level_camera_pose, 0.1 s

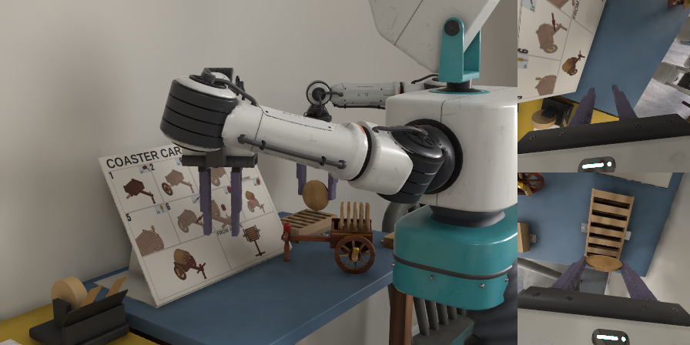R 149 403 1621, 0 100 0, -79 0 61, 80. L -70 344 1122, 0 100 0, 99 0 -15, 40. Camera 492, 0 21 98, 100 1 0
R537601655500600500421500561080 L482586530500600500599500485040

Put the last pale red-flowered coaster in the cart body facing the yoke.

R535591648500600500408500539067
